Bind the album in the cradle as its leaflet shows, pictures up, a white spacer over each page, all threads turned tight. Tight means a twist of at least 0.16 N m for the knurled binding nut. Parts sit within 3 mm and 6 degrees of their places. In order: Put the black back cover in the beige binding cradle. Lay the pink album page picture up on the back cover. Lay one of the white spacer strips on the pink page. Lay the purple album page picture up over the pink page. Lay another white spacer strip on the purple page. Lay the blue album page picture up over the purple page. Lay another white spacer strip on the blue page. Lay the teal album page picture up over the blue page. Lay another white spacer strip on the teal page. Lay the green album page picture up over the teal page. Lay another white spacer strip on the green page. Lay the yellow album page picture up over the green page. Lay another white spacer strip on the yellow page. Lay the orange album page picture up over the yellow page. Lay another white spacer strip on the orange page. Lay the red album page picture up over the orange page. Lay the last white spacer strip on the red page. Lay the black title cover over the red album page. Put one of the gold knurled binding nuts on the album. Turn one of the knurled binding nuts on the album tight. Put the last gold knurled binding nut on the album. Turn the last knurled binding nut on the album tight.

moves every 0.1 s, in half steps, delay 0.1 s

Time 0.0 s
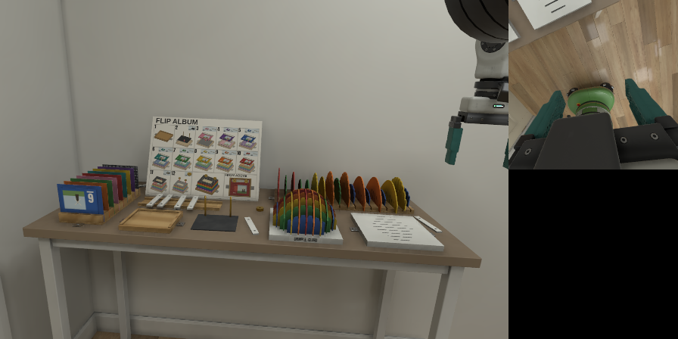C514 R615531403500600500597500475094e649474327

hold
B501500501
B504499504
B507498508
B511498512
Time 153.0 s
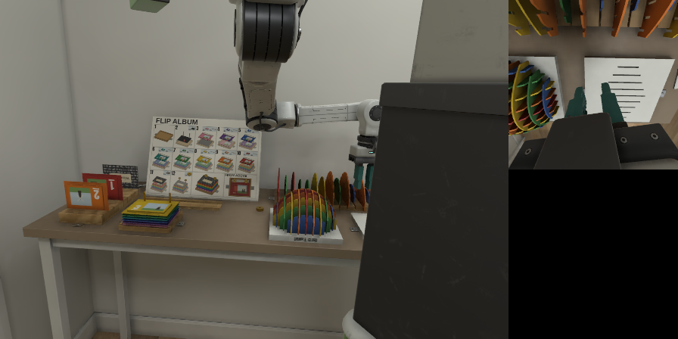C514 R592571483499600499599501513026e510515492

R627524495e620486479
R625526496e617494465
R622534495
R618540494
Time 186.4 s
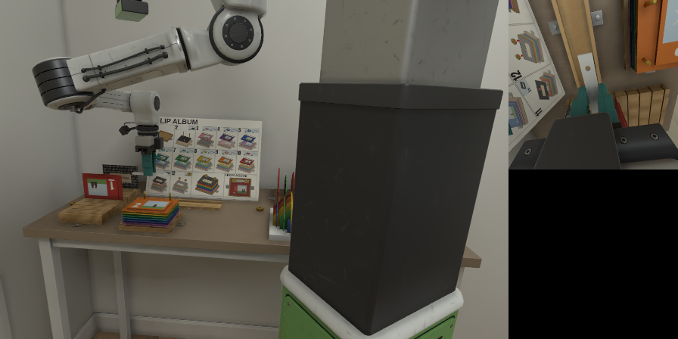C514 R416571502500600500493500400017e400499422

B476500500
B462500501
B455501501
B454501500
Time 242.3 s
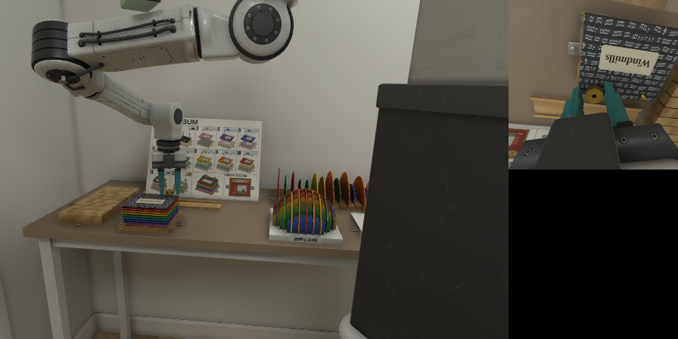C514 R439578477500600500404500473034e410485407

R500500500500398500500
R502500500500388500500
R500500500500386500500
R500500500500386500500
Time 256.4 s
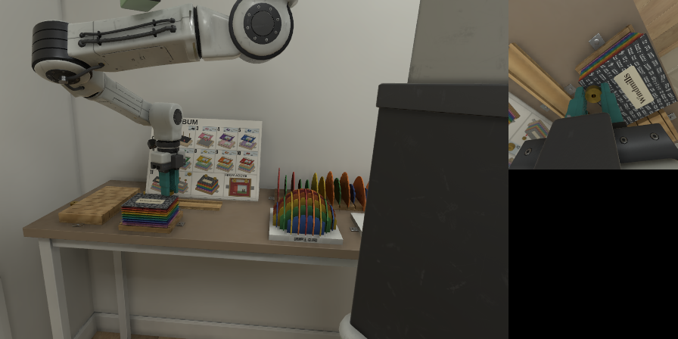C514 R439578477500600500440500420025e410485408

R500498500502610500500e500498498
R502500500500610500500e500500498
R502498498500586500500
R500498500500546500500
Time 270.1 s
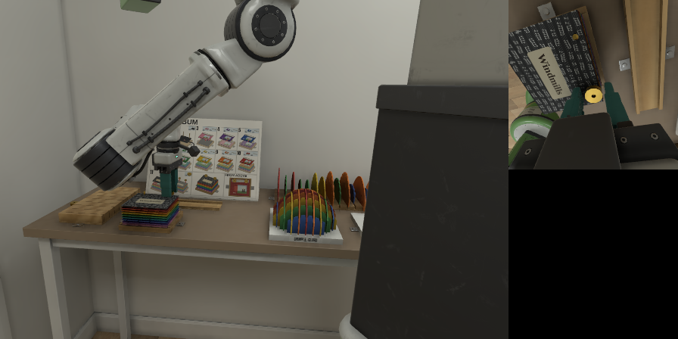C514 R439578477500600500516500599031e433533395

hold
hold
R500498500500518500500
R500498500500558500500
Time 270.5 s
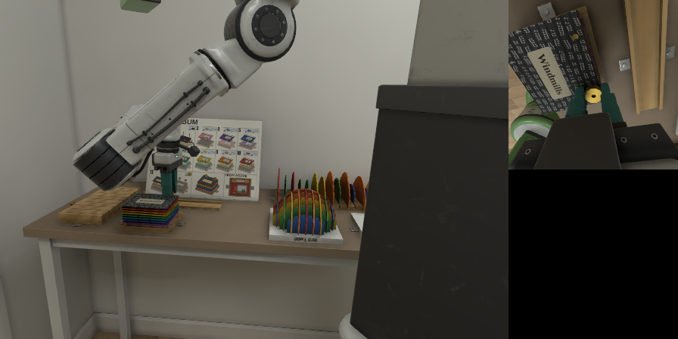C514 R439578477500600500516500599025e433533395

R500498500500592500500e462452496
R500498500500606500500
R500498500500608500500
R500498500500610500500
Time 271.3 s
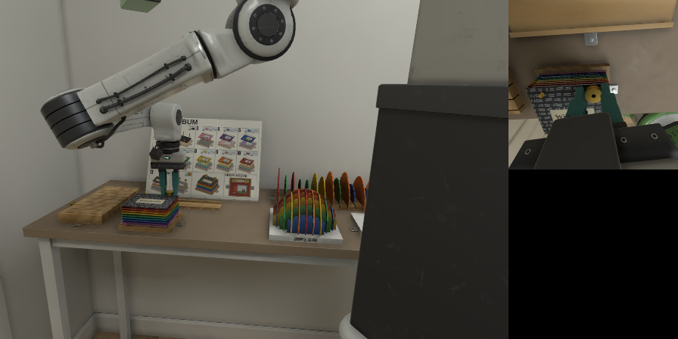C514 R439578477500600500600500496025e420514396

R500498498500610500500
R500500500500610500500e477450515
R500500500500610500500
R500498500500608500500
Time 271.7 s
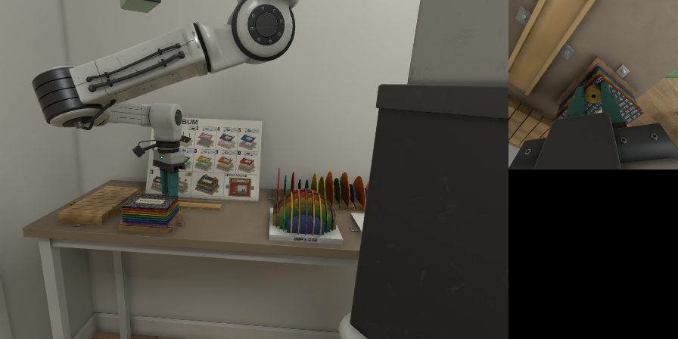C514 R439578477500600500574500433025e415505399

R500498500500598500500
R500498500500572500500
R500498498500550500500
R500498500500538500500
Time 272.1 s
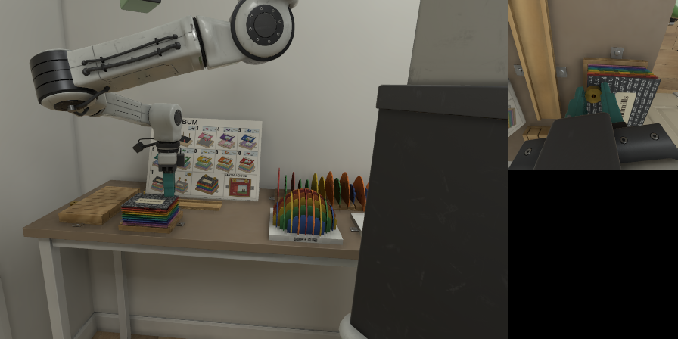C514 R439578477500600500513500401025e412498401

R500498500500534502500
R500498500500524502500
R500500500500490500500
hold
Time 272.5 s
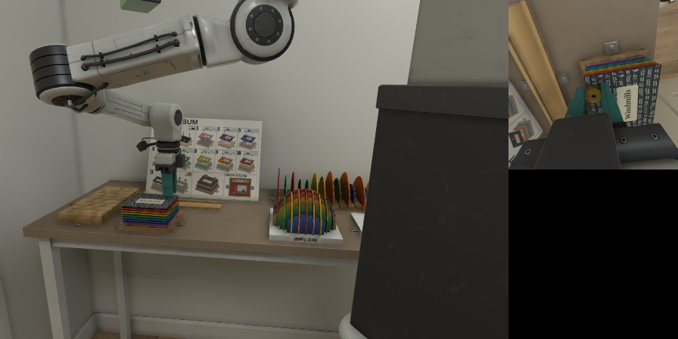C514 R439578477500600500494500400025e412496402

hold
R500498500500500500500
hold
R500498500500506500500
R500498500500518500500
R500500500500526500500
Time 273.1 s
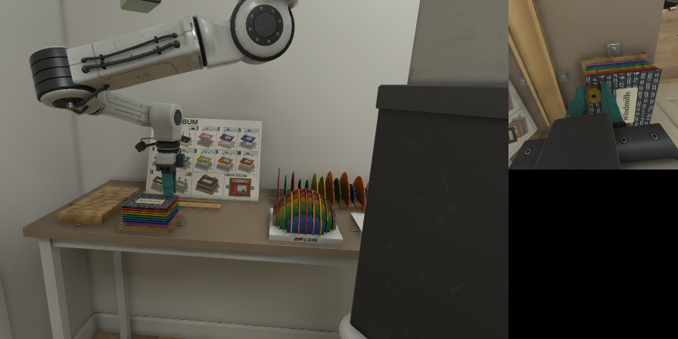C514 R439578477500600500500500400024e412496402

hold
hold
hold
R500498500500502500512
hold
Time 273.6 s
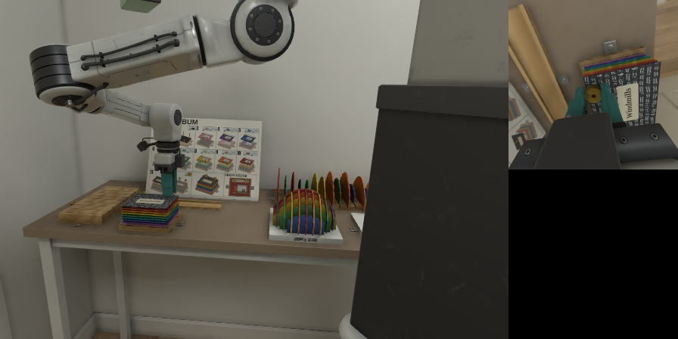C514 R439578477500600500489500401024e412495402

hold
hold
R502500500
hold
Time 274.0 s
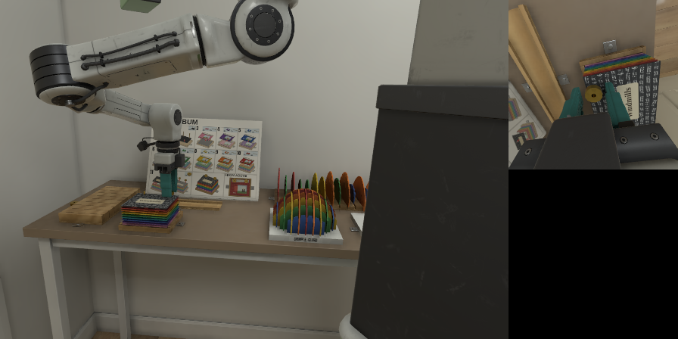C514 R439578477500600500489500401036e412495402

R500498500
R500490500
R500480500
R500468500
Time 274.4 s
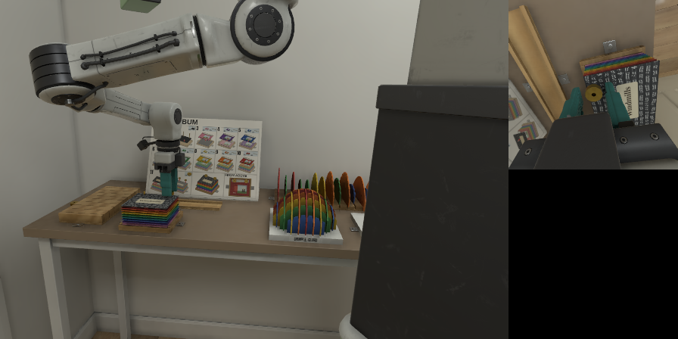C514 R439578477500600500488500401036e412495402

R500462500
R500460500
R502468500
hold
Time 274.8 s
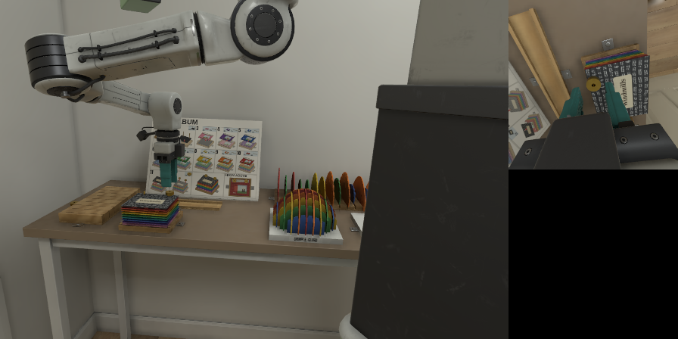C514 R439570477500600500488500401036e411491402

R500494500
hold
hold
hold
B504501500
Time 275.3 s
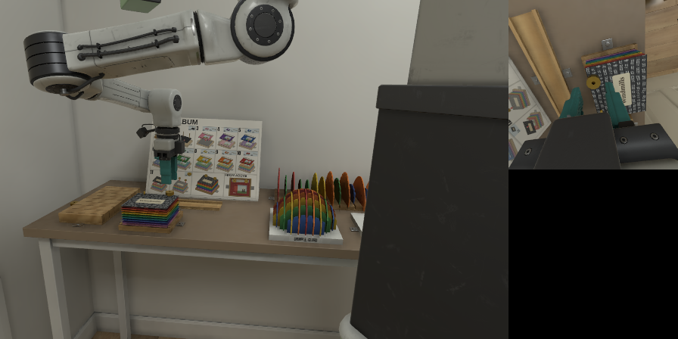C514 R439568477500600500488500401036e411490401

B512504500
B520506500
B526508499
B529509499
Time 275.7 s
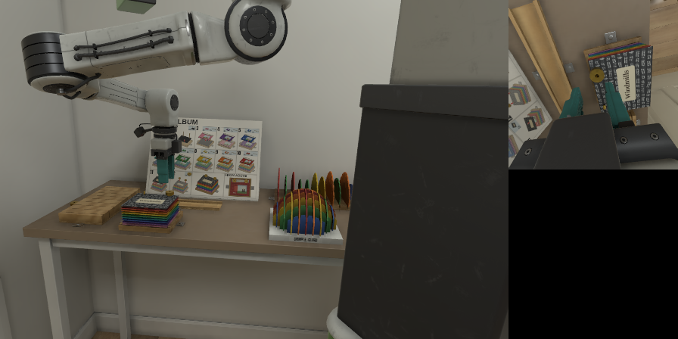C514 R436568479500600500488500401036e407490405

B528509499
B524508500
B518505500
B510503500
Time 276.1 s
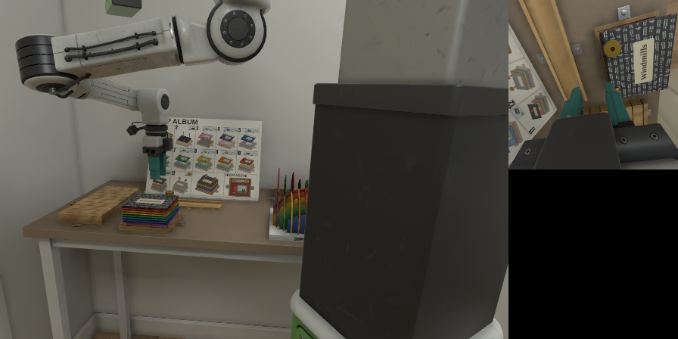C514 R426568489500600500488500401036e398490413

hold
hold
hold
R500500500
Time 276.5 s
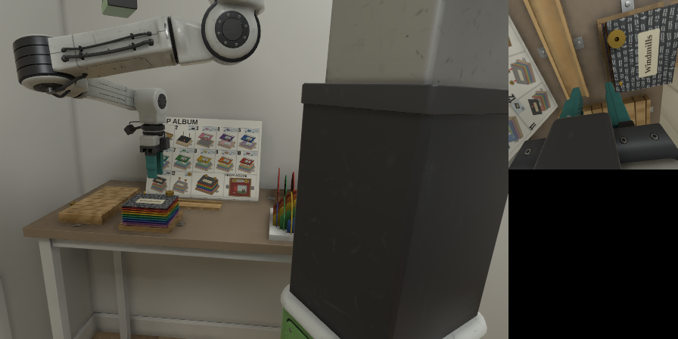C514 R424568490500600500488500401036e396490415

hold
hold
R486500501
R467500501
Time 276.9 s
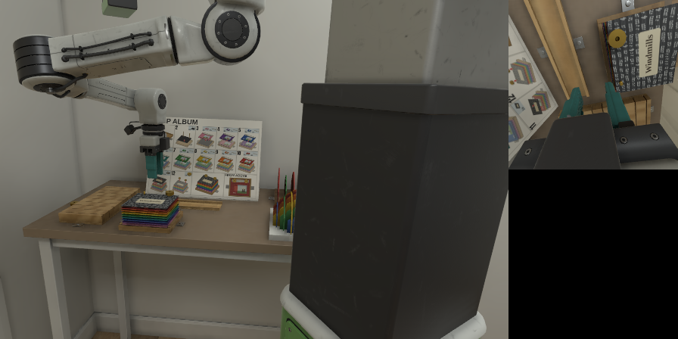C514 R424568490500600500488500401036e396490415

R443502503500498500500
R423506503
R402512502500496500500
R387518501500494500500
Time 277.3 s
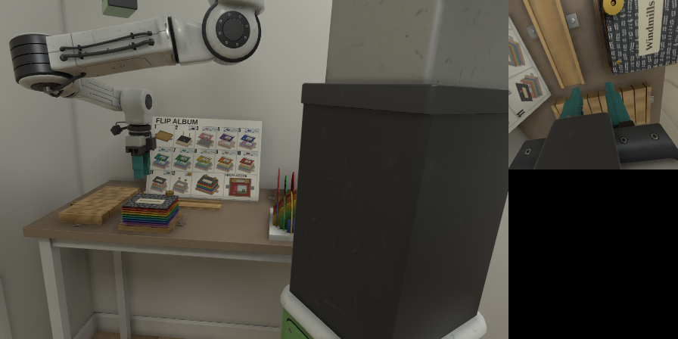C514 R411569491501600500489500401036e396489413

R382520502500492502500e500504502
R380520505500492502500e500504510
R381520507500494502500e501508520
R381522509500494502500e501514531
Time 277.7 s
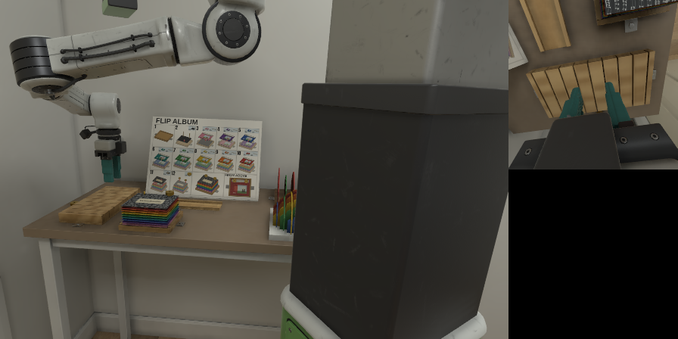C514 R386574491500600500494500400036e396491413

R384528512500494502500e502520545
R388532513500494502500e505524556
R406540511500494502500e508528560
R428546510e511530557
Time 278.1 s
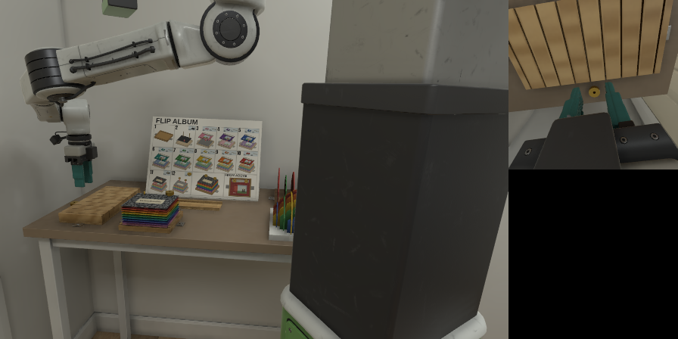C514 R362580493500600500499500400036e397494422

R459544507500498502500e512528542
R481538504500498502500e510522526
R494524501
hold
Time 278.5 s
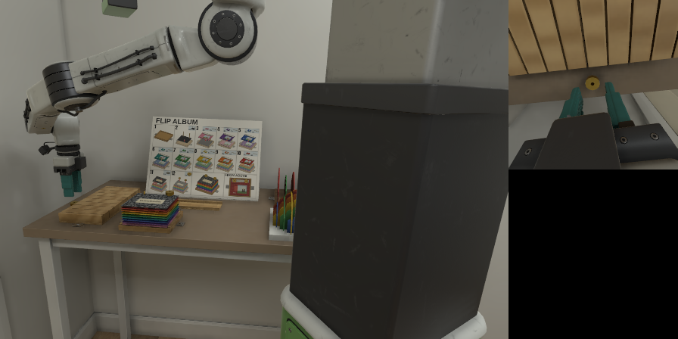C514 R354588494500600500501500400036e399500431

hold
hold
hold
R500522500
R502544502
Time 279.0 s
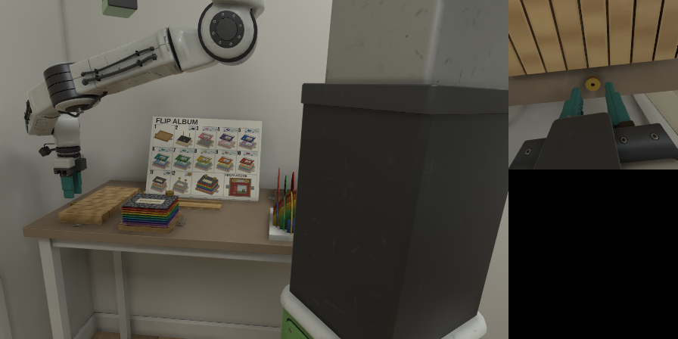C514 R354589495500600500501500400036e399501431

R502544502
R500526502
R500512500
hold
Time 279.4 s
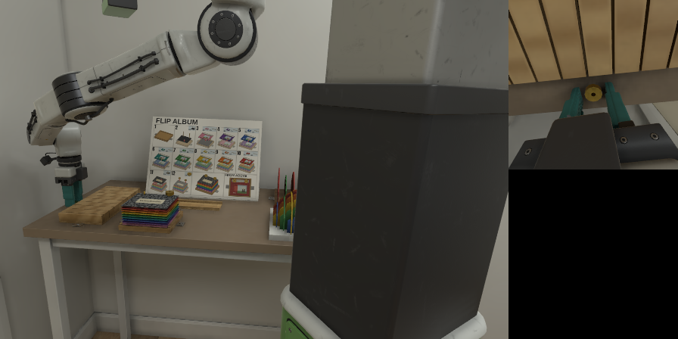C514 R354596495500600500501500400036e401505435

hold
R500498500500500500481
hold
hold
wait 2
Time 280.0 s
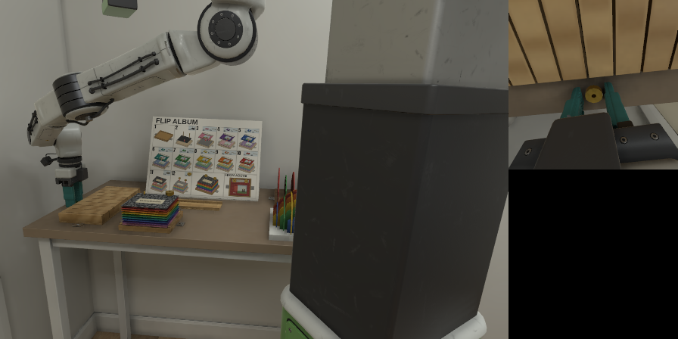C514 R355597495500600500501500400034e401506435

hold
hold
hold
R500494500
R500486500
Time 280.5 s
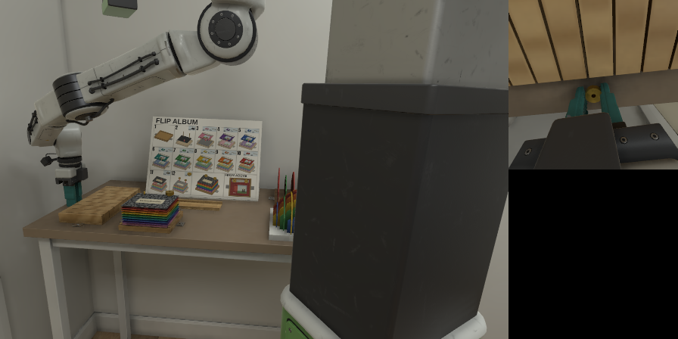C514 R355597495500600500501500400024e401506435

R500474500
R502466500500498500500
R502464498500488500500
R502466500500474500500
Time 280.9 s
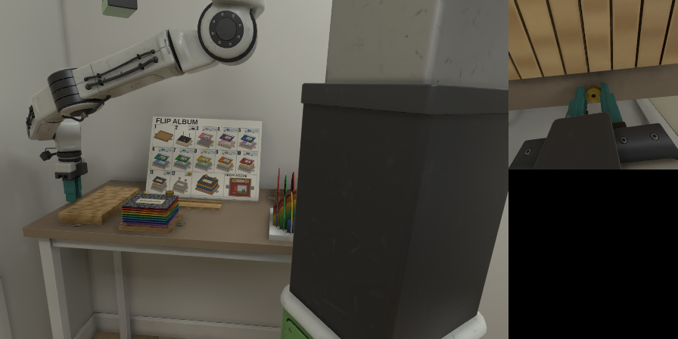C514 R355591495500600500502500400024e400503433

R504466499500456500500e491478486
R508468498500440500500e491478486
R512470497502426500500e492482481
R516474500502418498500e496488482
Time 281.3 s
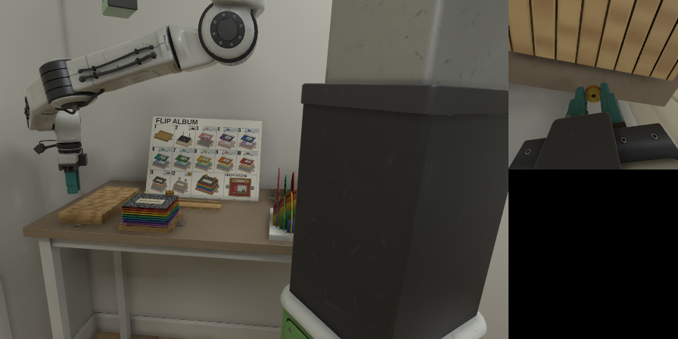C514 R355585495499600500530500405024e398499429

R516480498500412498500e497490486
R516484498500412500500e495494489
R516488498500412500500e497496486
R516490498500412500500e499496486
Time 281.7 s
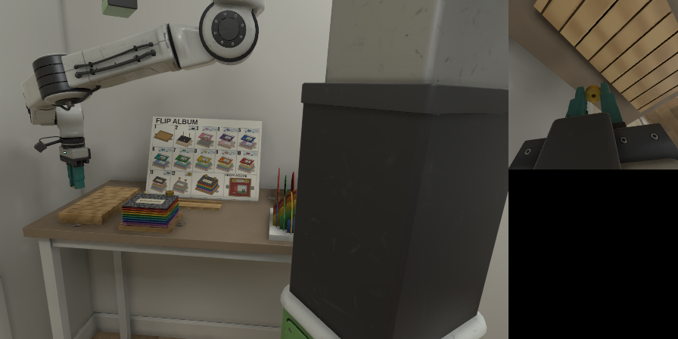C514 R359581494500600500584500446024e397497426

R518494498500410498500e500500490
R518494498500410498500e500500490
R518494498500412500500
R518494498500412500500
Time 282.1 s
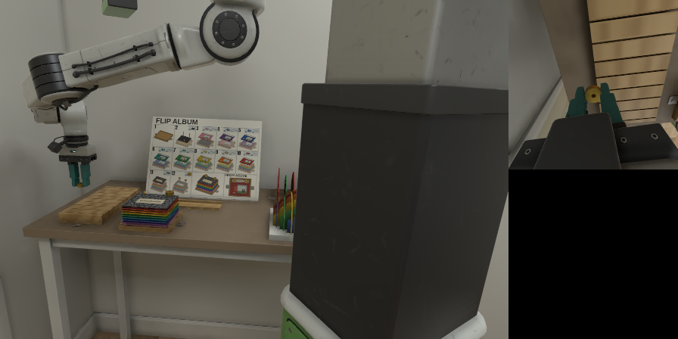C514 R363580494500600500600500507024e397497423

R518494500500412500500
R518494500500412500500e500500492
R520494497500412498500e500496490
R520492497500410498500
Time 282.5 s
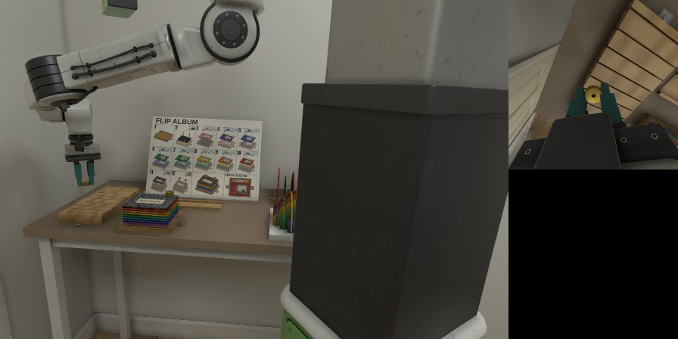C514 R366578494500600500576500565024e397497421

R522492497500410500500
R524492497500412500500
R526490498500412500500e501502485
R528488498500412500500e499498488
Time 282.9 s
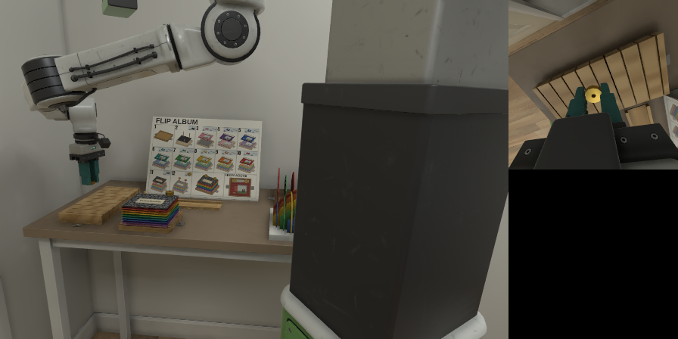C514 R371577493500600500522500598024e398498418

R532488497500412500500e501500485
R536486496500410498500e504508483
R546484496500410498500e504508483
R552484494500414500500e504508481
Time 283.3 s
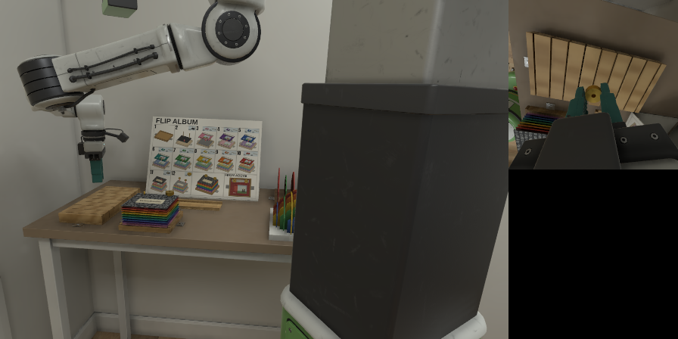C514 R378574493500600500459500591024e398499415

R558484495500422500500e504508481
R558484495500434500500
R552486494500452500500
R542490496500468500500
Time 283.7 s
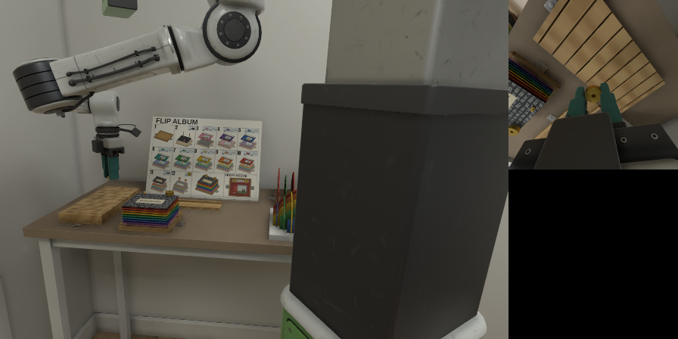C514 R390571492500600500419500559024e399500411

R526496498500482498500
hold
hold
hold
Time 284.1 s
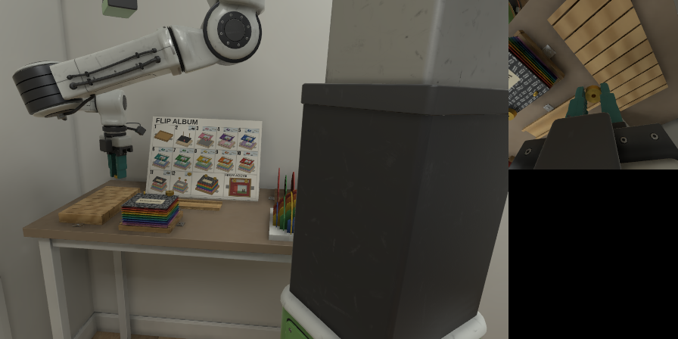C514 R394570491500600500413500549024e400502409

B496499500
B484495500
B470490500
R502496498500500502500 B463487499
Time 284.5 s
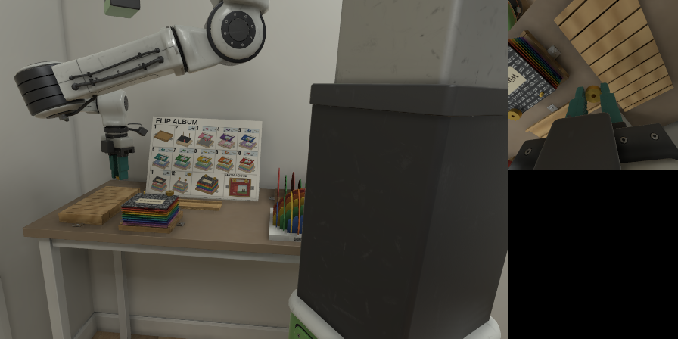C514 R398571488501600500413501549024e402502407

B464488499
R500500500 B472491500
hold
hold
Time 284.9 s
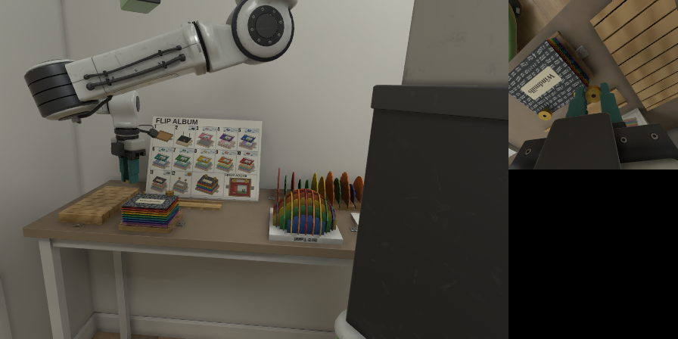C514 R409570478500600500413500549024e414502397

hold
hold
hold
hold
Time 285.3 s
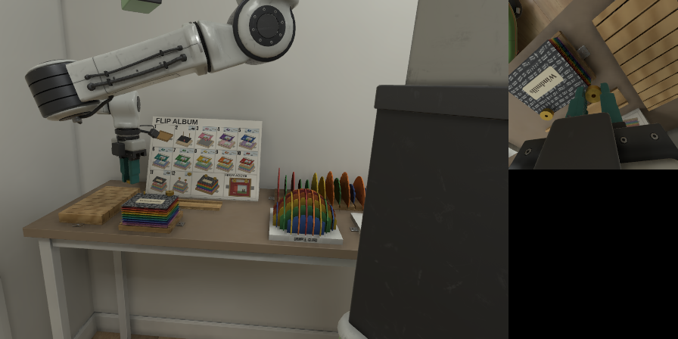C514 R409570479500600500413500549024e414502397

hold
R516500500
R533496499
R541476499
R539460499
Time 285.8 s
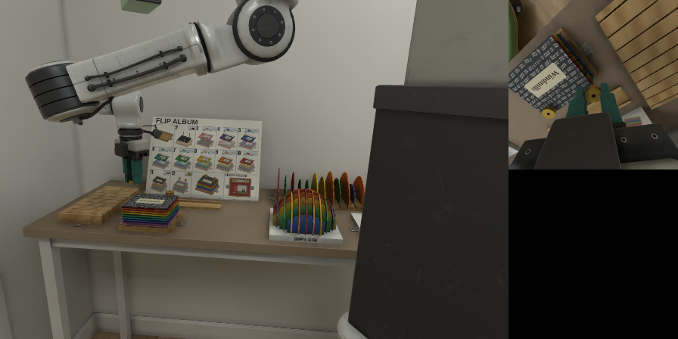C514 R412570479500600500413500550024e415502396

R531476499
R522506497
R512514497
hold
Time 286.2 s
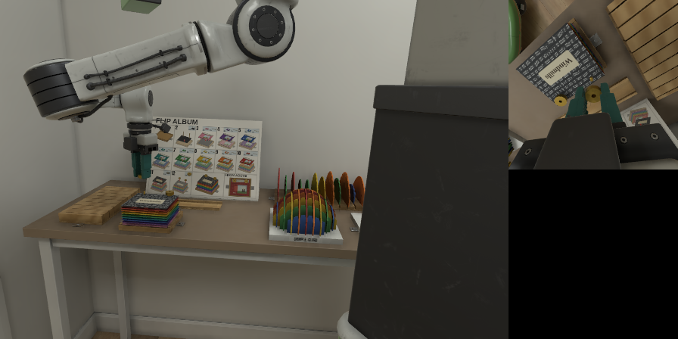C514 R418566478500600500413500549024e414502396

hold
hold
R500520500e500502502
R500540500
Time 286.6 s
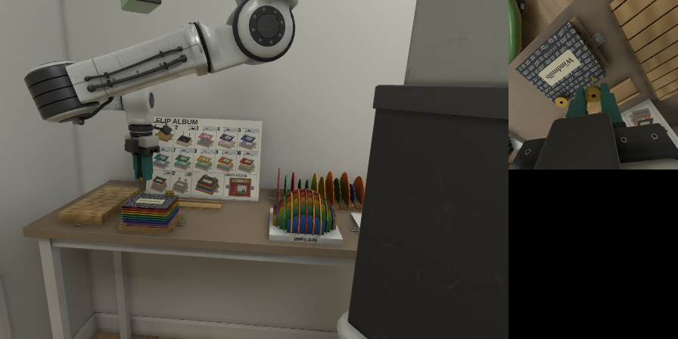C514 R419568478500600500413500549024e415503396

R500540500
R500526498
R500512498
hold
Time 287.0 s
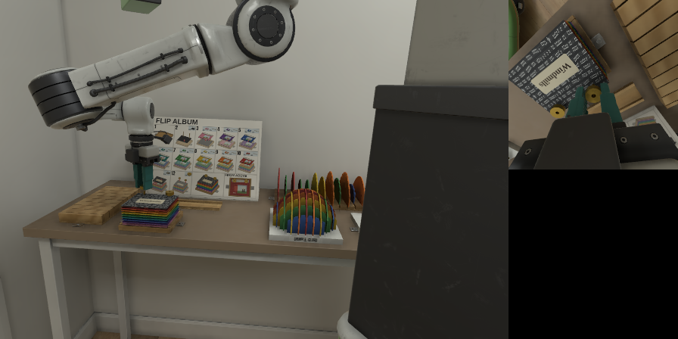C514 R419575478500600500413500550024e416505396

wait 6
R500500500
R500506500
R502510500
R502512500
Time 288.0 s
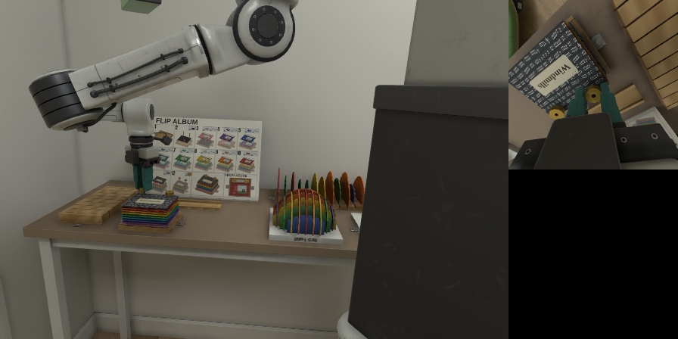C514 R419576478500600500413500550024e416506396

R500510500
hold
hold
R500502500500546500490
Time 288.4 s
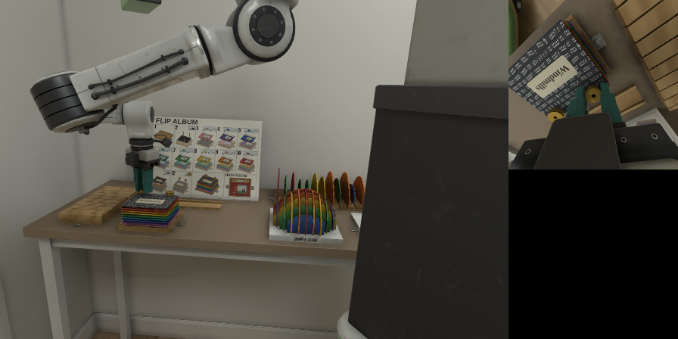C514 R419577478500600500413500550024e416507396

R500502500500592500500e487470507
R500502500500614500500
R500502500500614500500
R500502500500614500500e488468511
